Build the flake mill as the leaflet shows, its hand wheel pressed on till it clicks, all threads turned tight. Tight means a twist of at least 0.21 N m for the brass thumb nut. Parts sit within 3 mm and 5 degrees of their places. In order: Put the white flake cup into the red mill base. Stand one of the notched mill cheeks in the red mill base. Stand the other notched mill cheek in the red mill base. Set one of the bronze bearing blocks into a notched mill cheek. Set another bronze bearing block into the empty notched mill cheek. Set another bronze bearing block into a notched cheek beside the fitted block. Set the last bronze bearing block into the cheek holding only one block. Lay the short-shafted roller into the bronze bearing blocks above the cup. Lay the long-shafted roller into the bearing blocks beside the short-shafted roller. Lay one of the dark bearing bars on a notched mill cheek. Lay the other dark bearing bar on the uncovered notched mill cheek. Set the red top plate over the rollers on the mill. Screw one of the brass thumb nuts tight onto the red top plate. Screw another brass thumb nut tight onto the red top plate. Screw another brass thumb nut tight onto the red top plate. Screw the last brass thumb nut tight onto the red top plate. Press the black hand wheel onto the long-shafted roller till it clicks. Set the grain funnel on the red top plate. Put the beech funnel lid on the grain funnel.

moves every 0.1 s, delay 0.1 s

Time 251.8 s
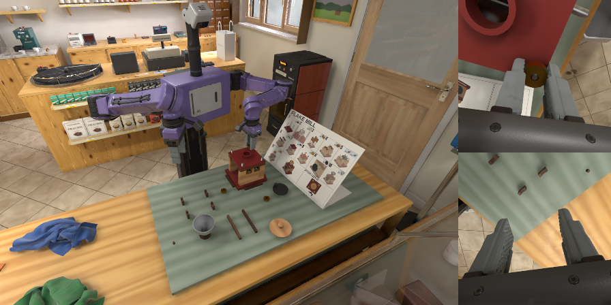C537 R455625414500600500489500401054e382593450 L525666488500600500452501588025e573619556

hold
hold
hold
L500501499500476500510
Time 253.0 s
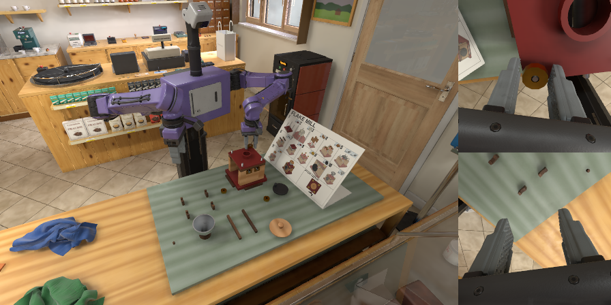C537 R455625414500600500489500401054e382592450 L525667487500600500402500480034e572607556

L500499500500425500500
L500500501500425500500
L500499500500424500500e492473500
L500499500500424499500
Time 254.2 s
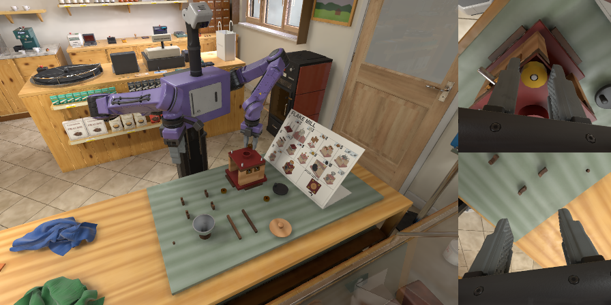C537 R455625414500600500489500401054e382593450 L525666487500600500593500464034e562580556

L500499500500428500500
L501499501500448500500
L501499501500475500466
L500500500500515500500e508508501
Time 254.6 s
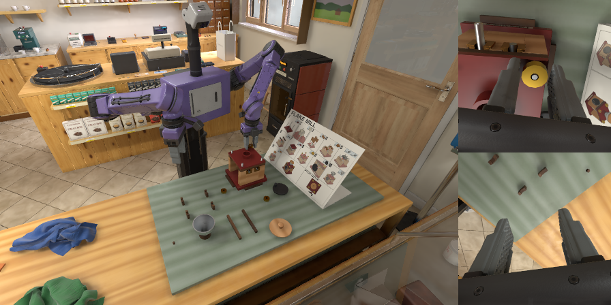C537 R455625414500600500489500401054e382593450 L525666487500600500593500535034e554571555

L500500500500546500500
L500500500500567500500e526528503
L500500500500576500500
L501500500500578500500e525532503
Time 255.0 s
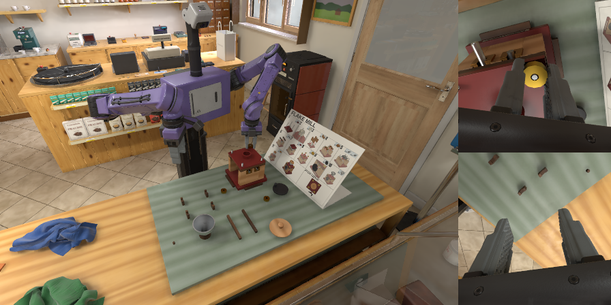C537 R455625414500600500489500401054e382593450 L525666487500600500599500489025e557575556

L501500500500578500500
L501500500500578500500e520532502
L501501500500578500500
L501501500500578501500e515531501
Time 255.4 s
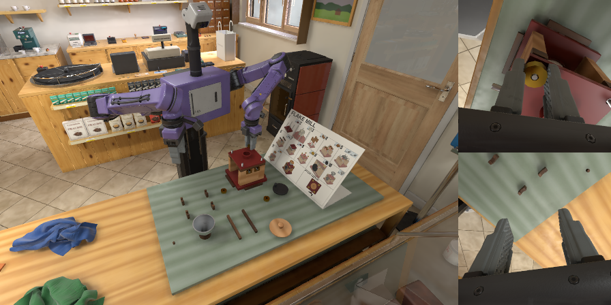C537 R455625414500600500489500401054e382593450 L525666487500600500554500416025e565585557

L501501500500578501500
L501501500500578500500e512530501
L501501500500578500500
L501501499500578500500e508530498
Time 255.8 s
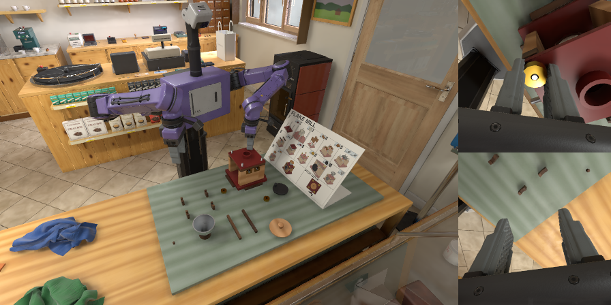C537 R455625414500600500489500401054e382593450 L525666488500600500469500405025e569594557

L501501499500578500500
L501501499500579500500e506529499
L501501499500575500500
L501501499500554500500
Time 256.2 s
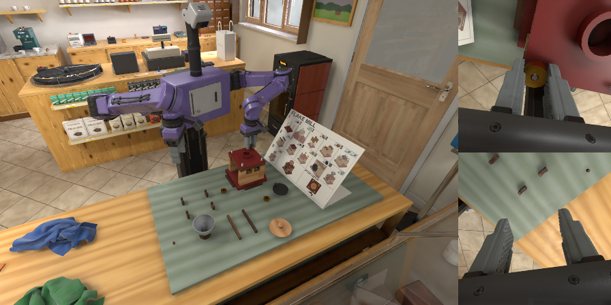C537 R455625414500600500490500401054e382593450 L525666488500600500407500464025e572604557

L501501499500530500500
hold
hold
hold
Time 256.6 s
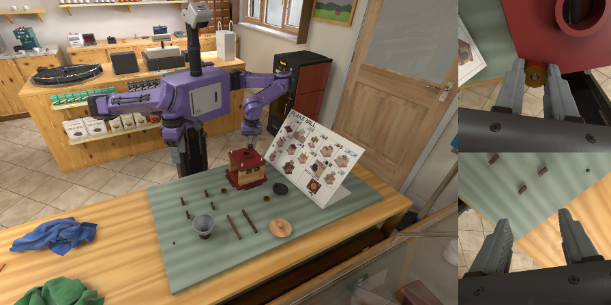C537 R455625414500600500490500401054e382593450 L525666488500600500400500498025e572608557

hold
L501501499500502500511
hold
L500501499500501500500
hold
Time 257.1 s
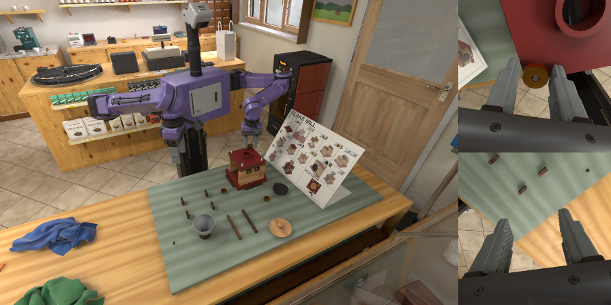C537 R455625414500600500489500401054e382593450 L525667487500600500400500499036e572608557

L499492501500499500500e499498499
L499479501500498500500e499491501
L501461501500494500500e498478504
L502445500500488500500e495466505
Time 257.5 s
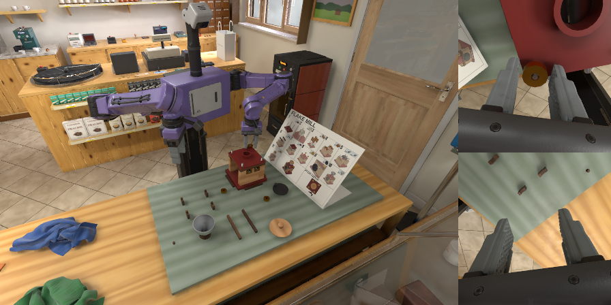C537 R455625414500600500489500401054e382593450 L525665487500600500400500499036e572607557

L506435502500482500506e493458508
L510431503500478500500e492456512
L520434505500476500500e493459518
L533443508500474500500e496467524
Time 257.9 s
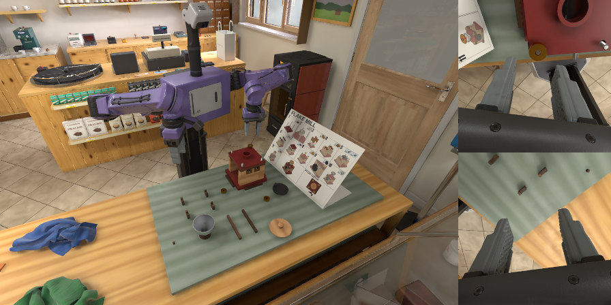C537 R455625414500600500489500401054e382593450 L527645488500600500402500482042e571595559

L547458511500473500500e501478529
L559474514500472500500e506489532
L566487516501472500500e509498532
L569493517501471500500
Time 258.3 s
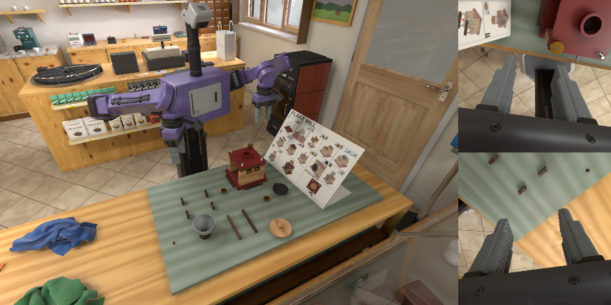C537 R455625414500600500490500401054e382593450 L540629491500600500411500454042e571587568

L570496517501471500500
L570496517500470499500
L570496517500469499500
L570496517500469499500
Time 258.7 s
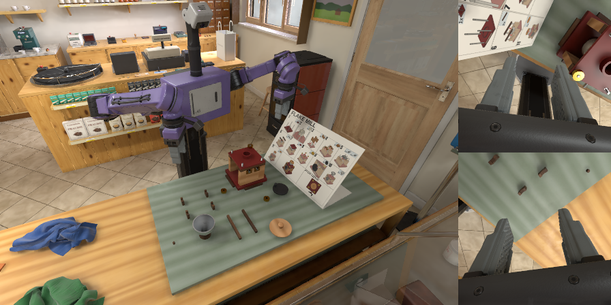C537 R455625414500600500489500401054e382593450 L563628496499600500431500427042e573587578

L570496517500468500500e503504512
L570496517500468500500e503505507
L570496517500468499500
L571497517501468499500
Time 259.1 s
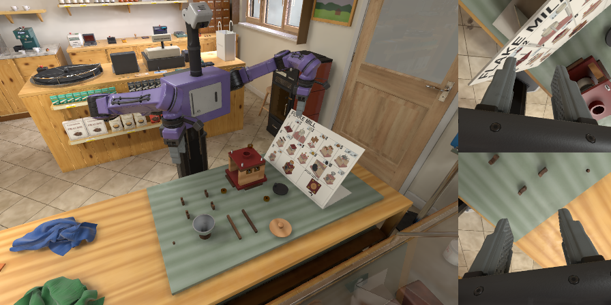C537 R455625414500600500489500401054e382593450 L585626501499600500462500408042e574588582

L571496517501468499500
L570496516500469499500
L565505515500469499500
L557522513500469499500
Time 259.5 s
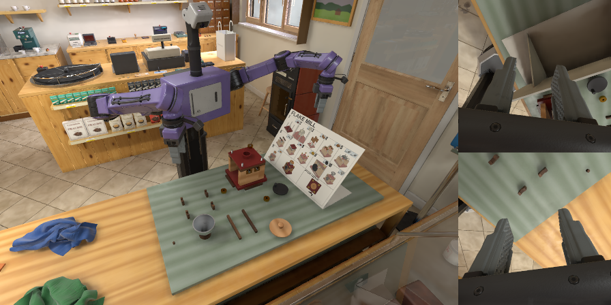C537 R455625414500600500489500401054e382593450 L609625506499600500497500400042e574588580

L545541510500470499500e506520489
L533557507500470499500e509525497
L522566504500471499500e509526503
L514571503500472499500e509525505
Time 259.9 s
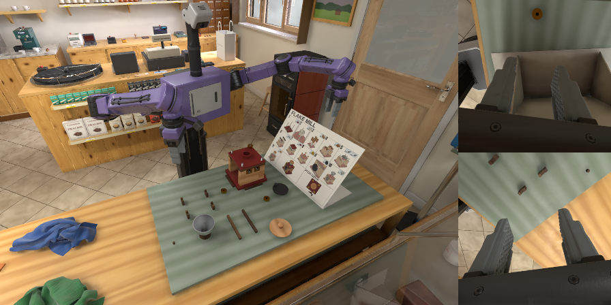C537 R455625414500600500489500401054e382593450 L625635510499600500531500405042e575593576

L508572502500473499500e508524504
L505572501500474499500e506524503
L504571501500475499500
L503572501500476499500
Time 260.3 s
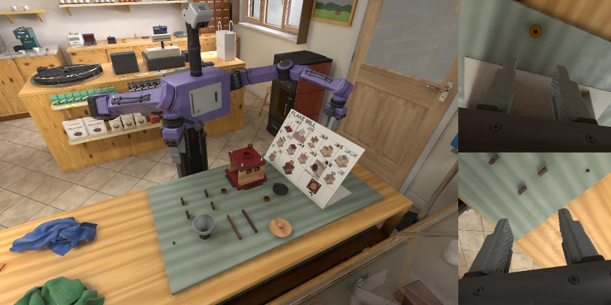C537 R455625414500600500489500401054e382593450 L629658511499600500560501420042e578601577

L502566501500479500500
L501557500500483500500
L500540500500488500500
L500522500
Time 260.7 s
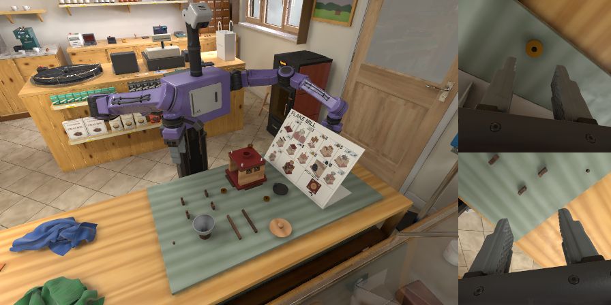C537 R455625414500600500489500401054e382593450 L630680511499600501578501437042e579608575

hold
hold
hold
hold
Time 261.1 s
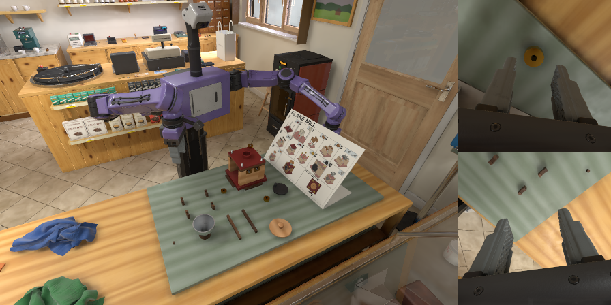C537 R455625414500600500489500401054e382593450 L630686511499600501581501442042e579611574

L499512500
L499524501499500499500
L499534501e501517499
L500533501
L500524501
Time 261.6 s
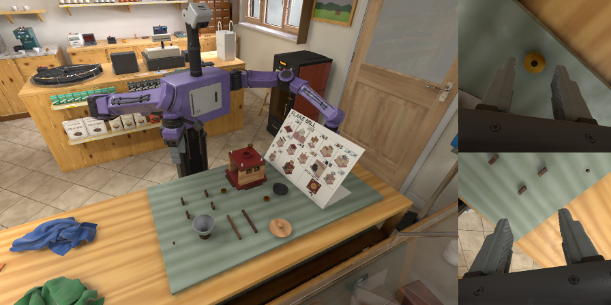C537 R455625414500600500489500401054e382593450 L630692511500600500581500442042e579613573

L500514500
hold
L499502500500500500460
L499500500500500500460
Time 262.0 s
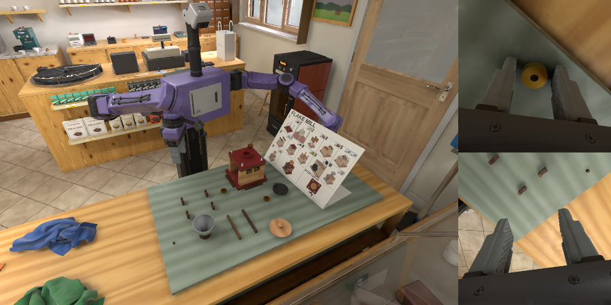C537 R455625414500600500489500401054e382593450 L630698511500600500581500442042e579616573

L500500500500500500460
hold
L500498500
L500486500500498500500
L500470500500495500500
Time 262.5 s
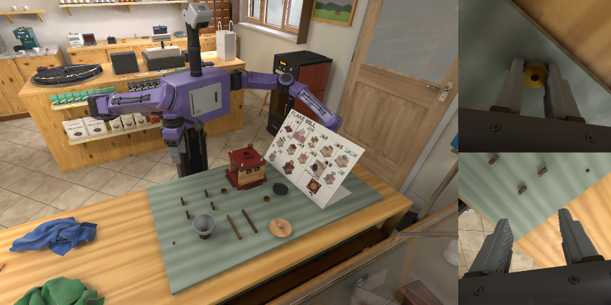C537 R455625414500600500489500401054e382593450 L630698511500600500581500442026e579616573

L500451500500490500500
L499438500500485500500
L498430500500481500500e498469511
L497427499500478501500e497471507
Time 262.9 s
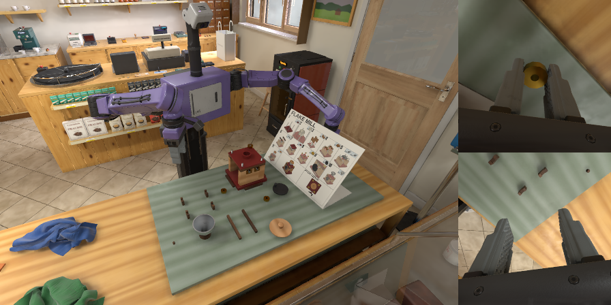C537 R455625414500600500489500401054e382593450 L630686511501600500586499449026e579610575

L496427499500477501500
L495427498500476501500
L494427497501475500500
L492427495501473500500
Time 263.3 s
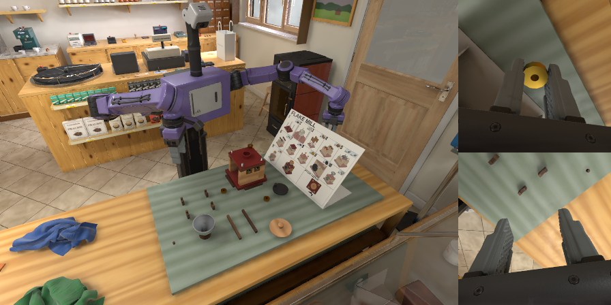C537 R455625414500600500489500401054e382593450 L629662511500600499596500472026e578600578

L489427494501472500500
L483430491500472500500e487471491
L472441485500472500500
L460456479500472500500
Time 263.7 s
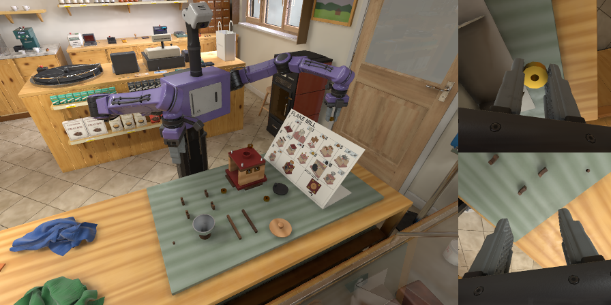C537 R455625414500600500489500401054e382593450 L626638509500600500600500503026e574589575

L449474473500471500500
L441487469500470500500
L437496467500470501500e485478494
L435499466500470501500e484480490
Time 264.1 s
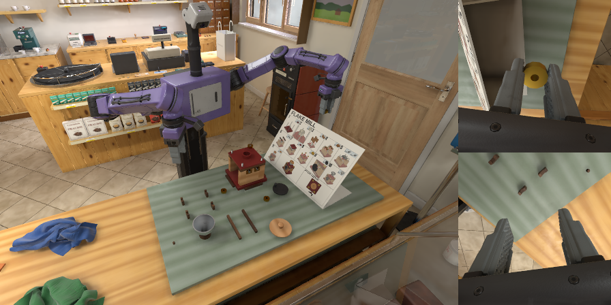C537 R455625414500600500489500401054e382593450 L611627501501600500594499535026e569580574

L435500466500470501500e482481486
L435501466500470501500e479480482
L435500465499471500500e476480479
L435500465499471500500e473481476
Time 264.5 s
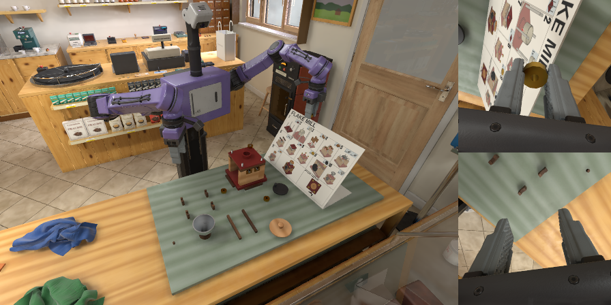C537 R455625414500600500489500401054e382593450 L590627490501600500577499564026e563573570

L435500465499471500500e471483474
L436500466500472501500e468485472
L435500466500473501500e466487470
L436500466500473500500e464489469
